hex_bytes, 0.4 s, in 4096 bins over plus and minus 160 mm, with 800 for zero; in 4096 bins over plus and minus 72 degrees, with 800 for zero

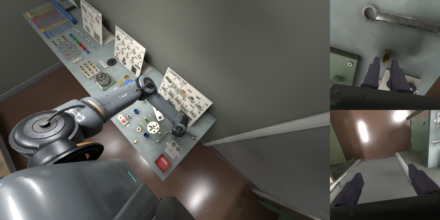R 495 320 -273, 0 100 0, -71 0 71, 94. L 79 886 126, 0 100 0, 80 0 -60, 24. Base. Head 45 69. Camera 931, 0 93 36, 100 0 0

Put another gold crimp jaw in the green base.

8008008008008008000008008018A2800800800BF2800800800800800
